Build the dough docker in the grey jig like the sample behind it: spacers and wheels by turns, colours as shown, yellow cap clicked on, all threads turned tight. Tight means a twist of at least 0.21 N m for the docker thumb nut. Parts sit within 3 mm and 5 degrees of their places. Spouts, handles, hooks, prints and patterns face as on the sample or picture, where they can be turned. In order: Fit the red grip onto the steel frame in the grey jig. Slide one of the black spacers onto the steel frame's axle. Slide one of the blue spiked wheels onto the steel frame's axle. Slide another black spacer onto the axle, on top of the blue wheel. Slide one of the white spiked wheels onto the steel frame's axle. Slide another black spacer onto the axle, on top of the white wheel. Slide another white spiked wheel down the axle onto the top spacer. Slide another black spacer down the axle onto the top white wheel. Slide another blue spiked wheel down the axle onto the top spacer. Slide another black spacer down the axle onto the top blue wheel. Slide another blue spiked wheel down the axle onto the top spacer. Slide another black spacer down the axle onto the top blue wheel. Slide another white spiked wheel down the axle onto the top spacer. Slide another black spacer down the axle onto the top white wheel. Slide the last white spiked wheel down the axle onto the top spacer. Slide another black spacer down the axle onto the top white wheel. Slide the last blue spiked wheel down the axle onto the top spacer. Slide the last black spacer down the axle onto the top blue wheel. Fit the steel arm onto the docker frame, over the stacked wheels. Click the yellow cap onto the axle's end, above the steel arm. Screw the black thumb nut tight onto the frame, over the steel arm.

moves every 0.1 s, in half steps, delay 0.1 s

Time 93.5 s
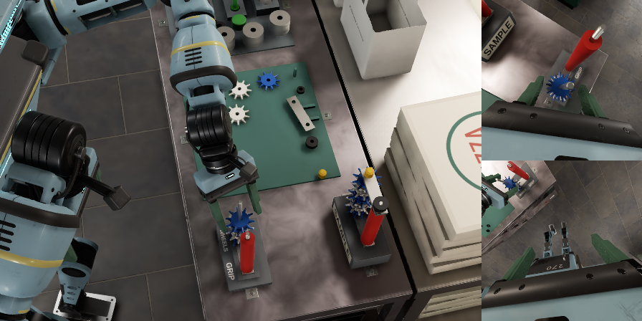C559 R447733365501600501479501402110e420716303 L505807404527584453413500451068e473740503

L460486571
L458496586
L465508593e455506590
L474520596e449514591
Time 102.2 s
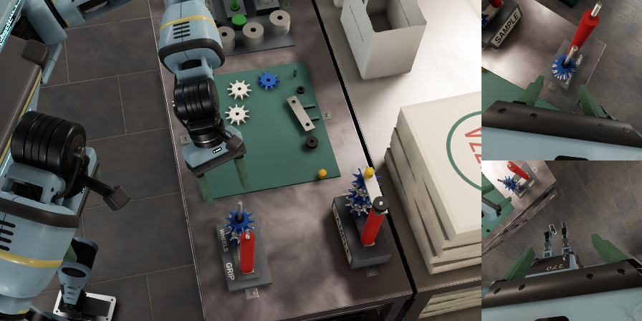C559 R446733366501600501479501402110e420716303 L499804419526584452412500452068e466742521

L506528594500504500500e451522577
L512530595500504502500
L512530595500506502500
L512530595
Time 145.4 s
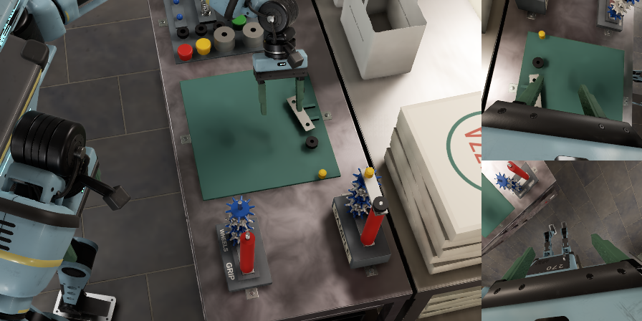C559 R447733366501600501479501402110e420716303 L532814476507584446401500487068e457756535

L545534587e519520477
L545532585500502500500
L539530572500502498500
L527530553
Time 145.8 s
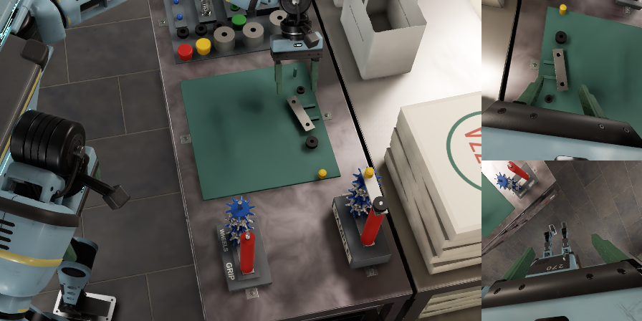C559 R447733366501600501479501402110e420716303 L541821494505584445401500490068e462761528

L516520532
L508508513502500500500
L502502502
L500500500
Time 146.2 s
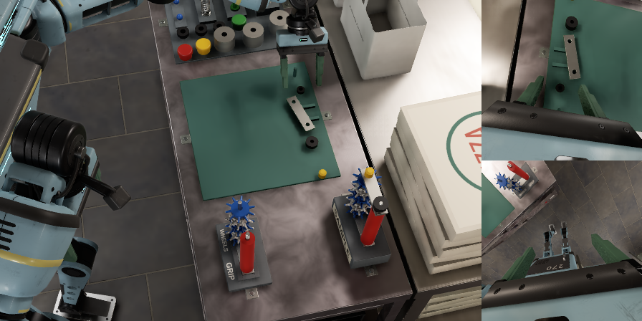C559 R447733366501600501479501402110e420716303 L543824498505584446400500490068e464763525

L500500502500500500500
L500500500
L500508500500500500461
L502520502
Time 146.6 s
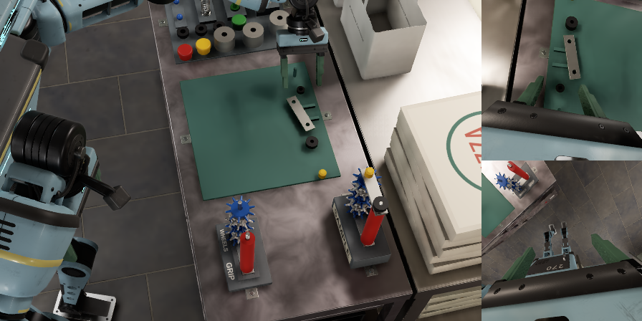C559 R447733366501600501479501402110e420716303 L543824498505584446400500490064e464763525

L502526502
L502522500
L502514500
hold
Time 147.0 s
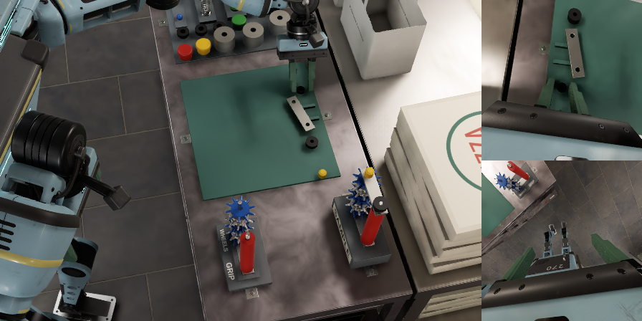C559 R447733366501600501479501402110e420716303 L543829498505584446400500490029e465766523

L500502500
hold
hold
L500500500500500500471
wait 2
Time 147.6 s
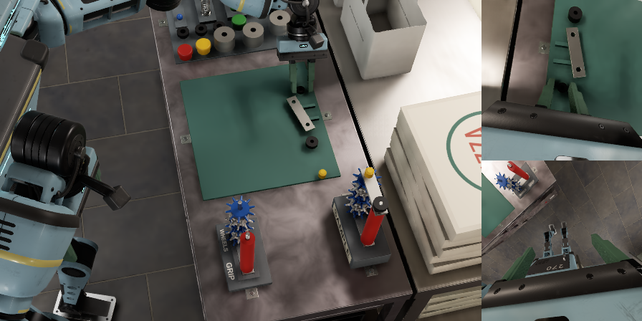C559 R447733366501600501479501402110e420716303 L543829498505584446400500490020e465766523

hold
L500488498
L500468498
L492450485500498500500
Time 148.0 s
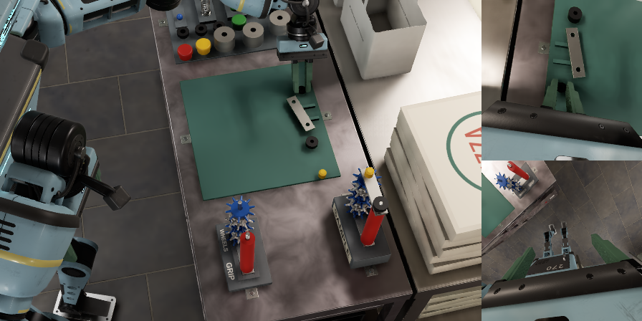C559 R447733366501600501479501402110e420716303 L543829498505584446400500490016e465766524

L479444458500492500500
L470446435500490500500
L464452422500490500500e472462536
L459460416500490502500
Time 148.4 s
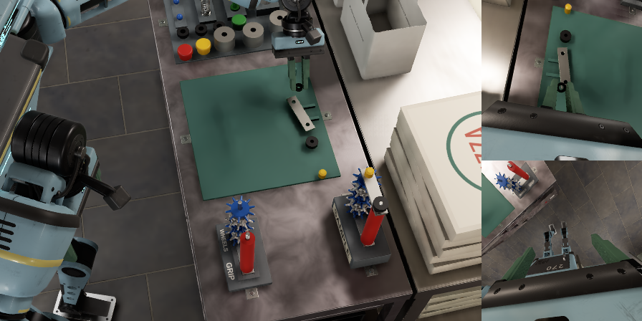C559 R446733366501600501479501402110e420716303 L539816488509584446401501485016e458757533

L459462414498488502500
L459462414498488500500
L459460414500488500500
L459460414500488500500
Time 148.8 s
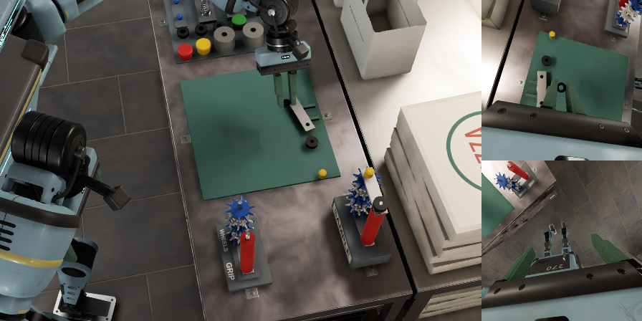C559 R447733366501600501479501402110e420716303 L530808470513584447403500476016e455751536

L459460412500490500500e505468491
L459462414500490500500e510466485
L461462414500488500500e513464478
L461460414500488500500e517468474
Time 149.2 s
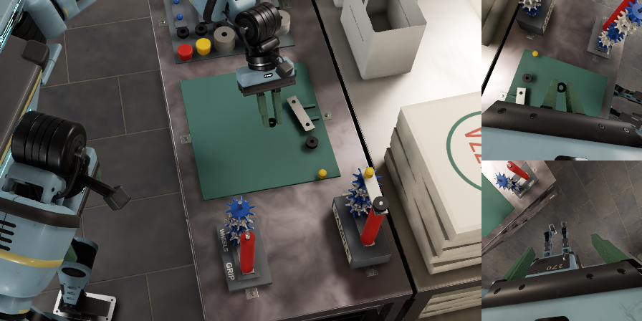C559 R447733366501600501479501402110e420716303 L521799451517584449405500469016e457745533

L459460414500488502500e520468467
L459464416500488502500e521464461
L461458414498488500500e521456455
L463464414500488500500
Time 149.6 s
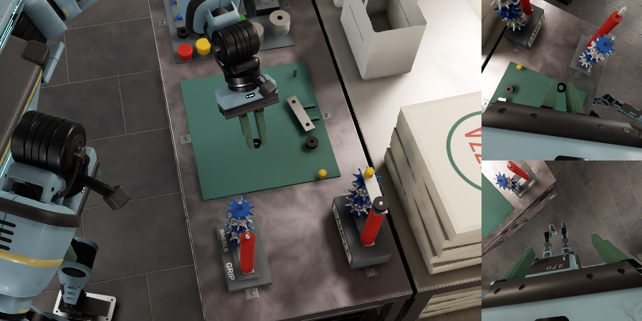C559 R447733366501600501479501402110e420716303 L513791433522584450408500460016e462736525

L467464411500488500500
L476472406500490500500
L488484405500490500500
L498498416500492500500e525478422
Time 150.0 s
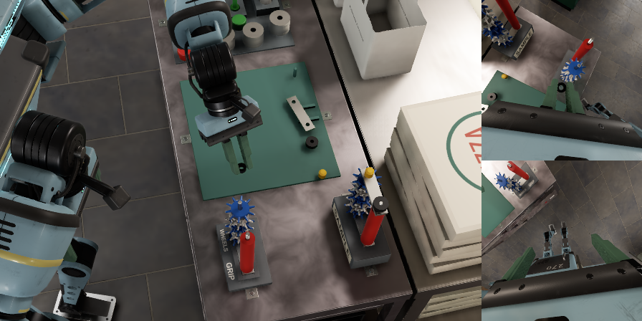C559 R446733366501600501479501402110e420716303 L506784413525584452412500453016e468729510

L501514441e517490443
L502518469
L501514492
hold
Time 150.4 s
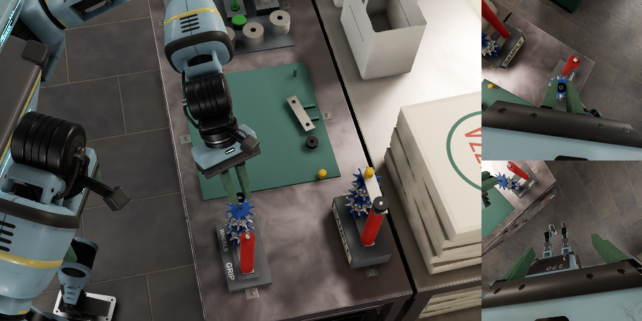C559 R447734365501600501479501402110e420716303 L506787402526584453413500451016e470728501

hold
hold
L500500498
L500502498
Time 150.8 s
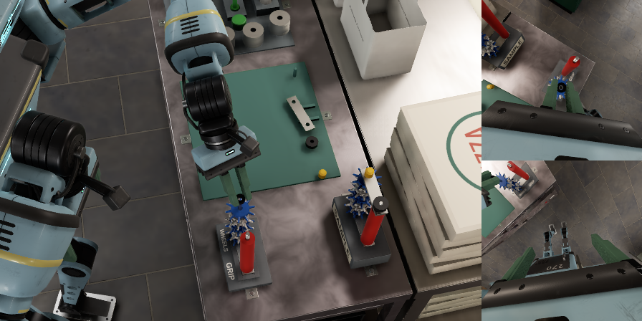C559 R447733366501600501479501402110e420716303 L506787402526584453413500451016e470728502

L498504498
L498506500
L500508500
L500512500
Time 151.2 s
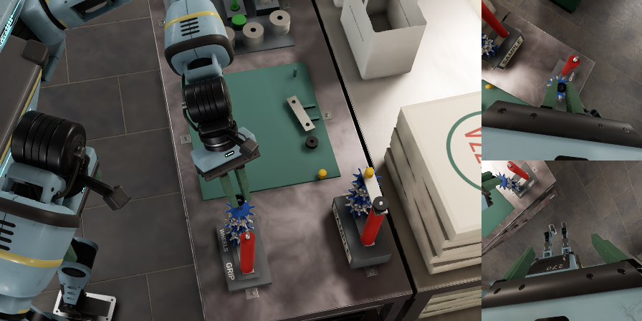C559 R447733366501600501479501402110e420716303 L506788402526584453413500451016e470728501

L500518500
L500524500
L500524500
L500522500
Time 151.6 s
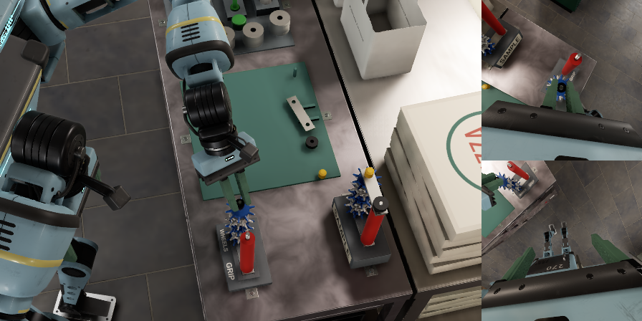C559 R447733366501600501479501402110e420716303 L506792402526584453413500451016e471731501

L500512500
L500504500
hold
hold
L500500500500500500519
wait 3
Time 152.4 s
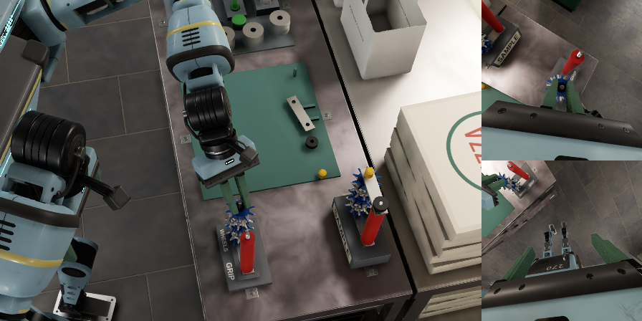C559 R447733366501600501479501402110e420716303 L506794402526584453413500451016e472731501

hold
hold
L495496511
L485488528
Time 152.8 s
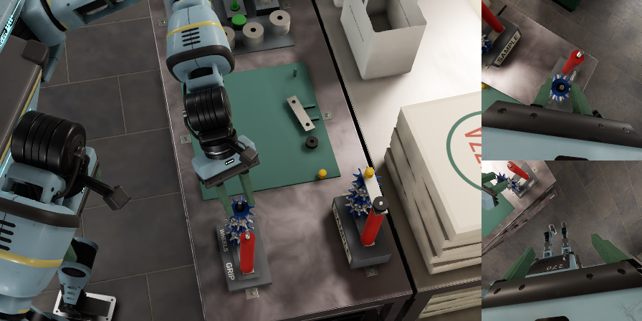C559 R447733366501600501479501402110e420716303 L506794402526584453413500451035e472731501

L474484552
L465488577e465492579
L479502589500502500500e462506585
L511518589e465522579
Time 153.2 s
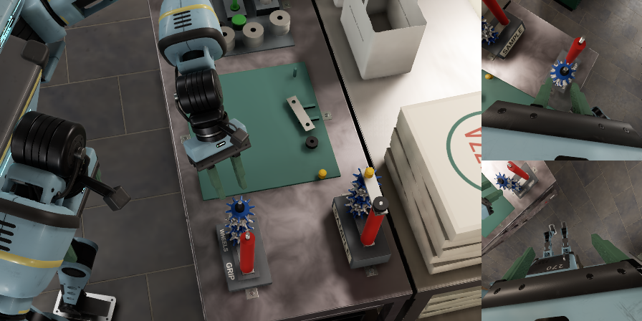C559 R447733366501600501479501402110e420716303 L500791415527584453413500451035e465731516

L537534588500504502500
L553536584
L554544582
L554540580500502500500
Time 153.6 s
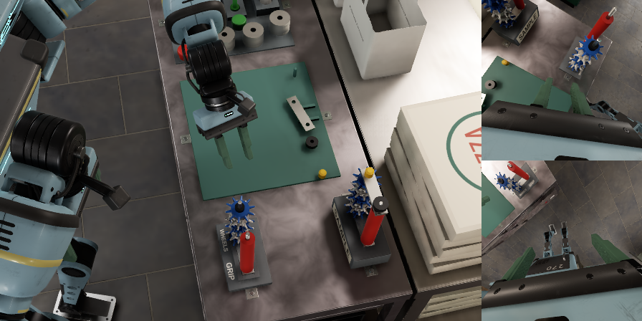C559 R447733366501600501479501402110e420716303 L508798433525584452412500453035e459739529

L554538580500504500500
L554538580e485526524
L556538580500502500500
L556538580500504500500
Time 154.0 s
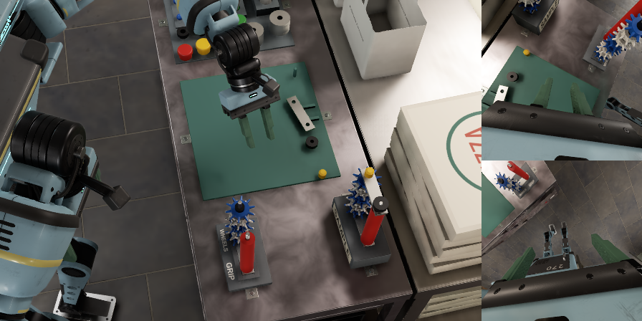C559 R447733366501600501479501402110e420716303 L520807451524584451411499454035e456746535

L554538582
L554538582500502498500
L554540580500502498500
L554540578502504500500
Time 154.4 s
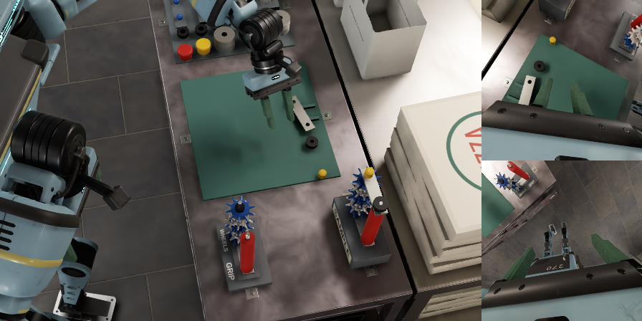C559 R447733366501600501479501402110e420716303 L532815468524584451410500456035e455753536

L547536567
L534528548500502500500
L519518526
L507508511
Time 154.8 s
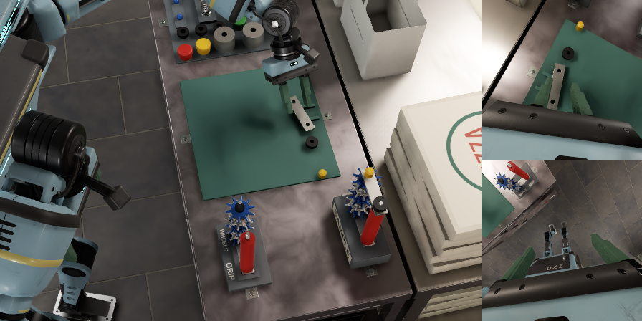C559 R447733366501600501479501402110e420716303 L541822481522584450409499458035e458758534

hold
hold
L500510498
L502522498
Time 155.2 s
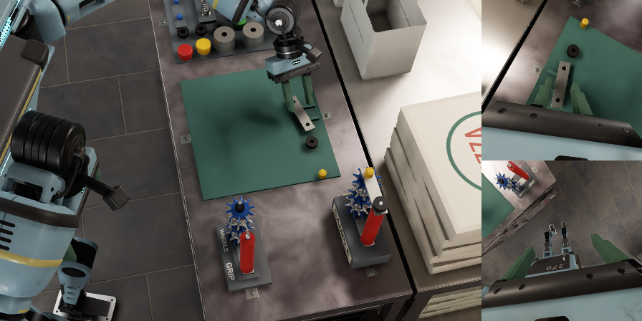C559 R447733366501600501479501402110e420716303 L541822482523584450409500458035e458758533

L502524498e507504493
L500518498
hold
hold
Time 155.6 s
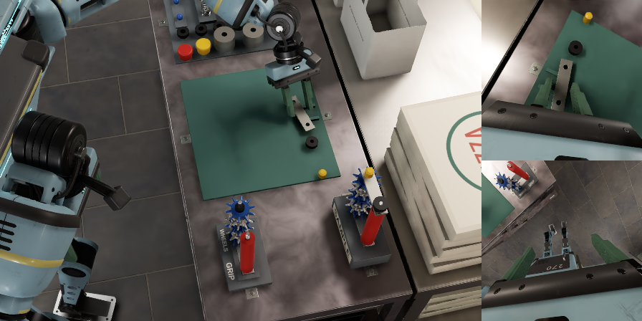C559 R447733366501600501479501402110e420716303 L542827481522584451409500458035e459759533

L500500500
hold
L500502500500500500464
L500500500
hold
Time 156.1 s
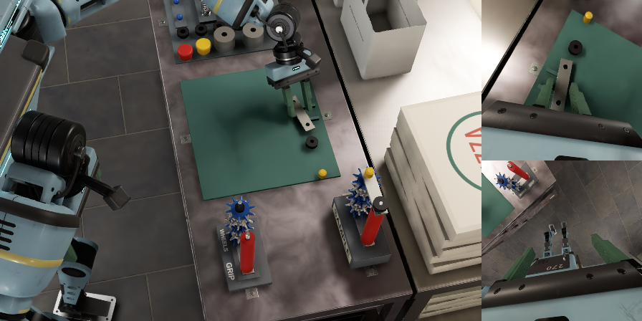C559 R447733366501600501479501402110e420716303 L541827481523584451409500458025e459759532

hold
L500496500
L500478498
L497456492500502500500
L488438471500504498500
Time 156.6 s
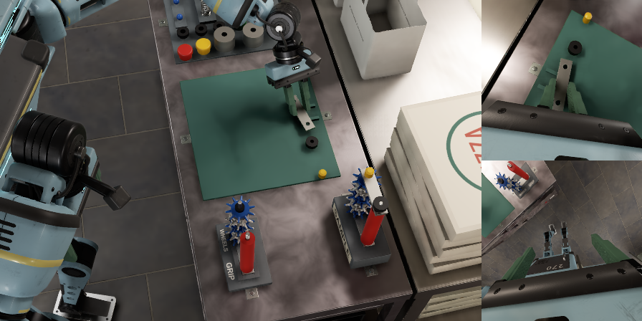C559 R447733366501600501479501402110e420716303 L541824481522584450409500458023e458757533

L479432446500506500500
L471436429500506500500
L468444419500508500500
L467448415500508500500e510468485
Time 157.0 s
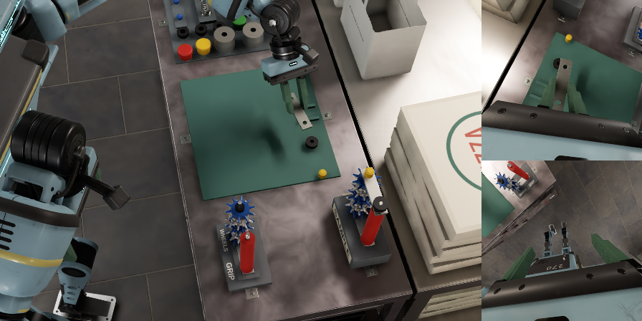C559 R447733366501600501479501402110e420716303 L536811469521584450408500462023e458751533

L467448413500506500500e513462478
L465448416500506500500
L465446416500508500500
L467448415498508500500
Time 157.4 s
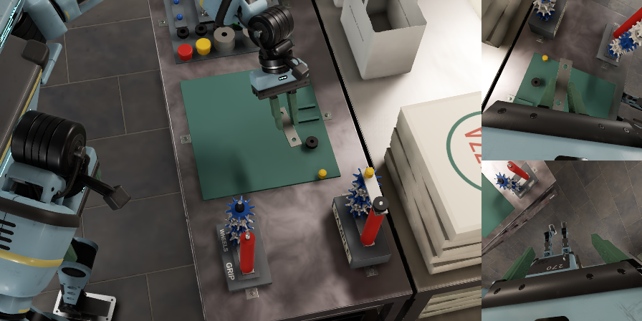C559 R447733366501600501479501402110e420716303 L529799451518584449406500467023e461744528

L467446415498506500500
L468448417500506500500
L465450416500508500500e519464455
L465458412500508500500e518460449
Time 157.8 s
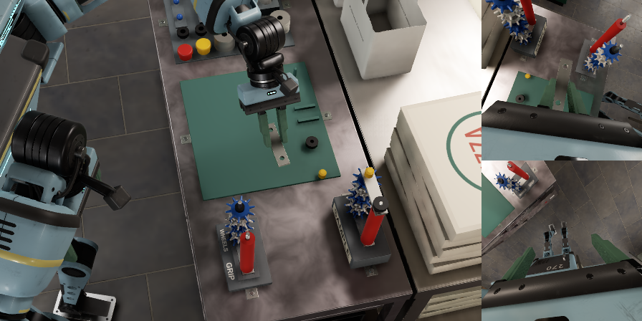C559 R447733366501600501479501402110e420716303 L522788433516584448404500472023e465737520

L464466408500506500500
L462480406500506500500
L462492404498508500500
L462498404498506500500
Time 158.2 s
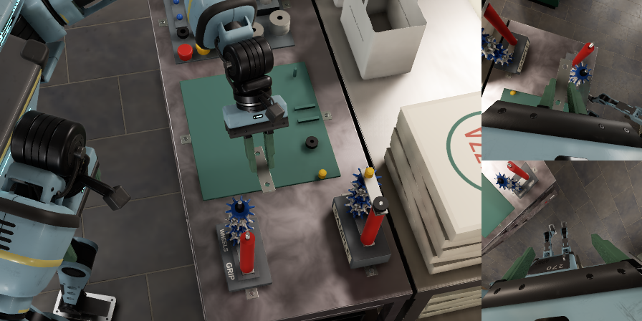C559 R447733366501600501479501402110e420716303 L514782413513584447403500477023e470732507

L465500412500504500500
L474510435
L485518462e507498471
L494516485e502496486
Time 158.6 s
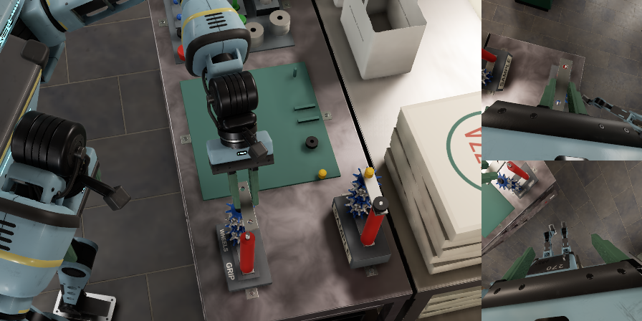C559 R447733365501600501479501402110e420716303 L507784396511584447402500479023e473730496

hold
hold
hold
hold
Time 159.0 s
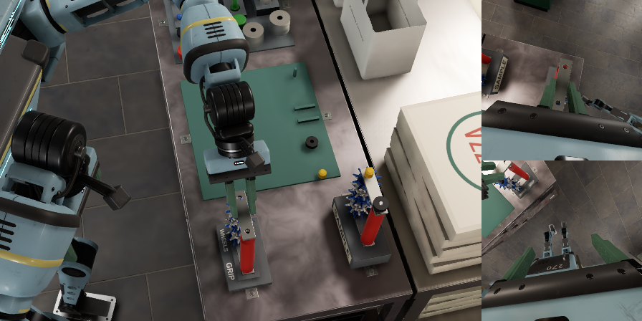C559 R447733366501600501479501402110e420716303 L507785395511584447402500479023e472730496

L502502502
L502504502
L500506500
L500508500
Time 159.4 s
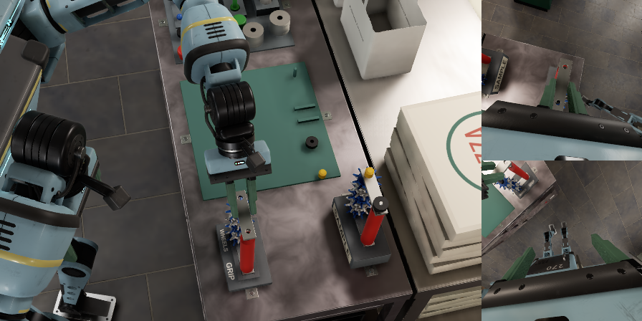C559 R447733366501600501479501402110e420716303 L507786395511584447402500479023e473730496

L500510500
L500510500
L500510500
L498514500
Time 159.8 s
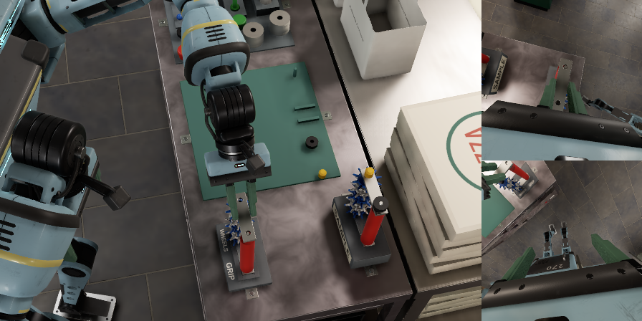C559 R447733366501600501479501402110e420716303 L507788395511584447402500479023e473731496

L498516500
L500516500
L502514500
hold
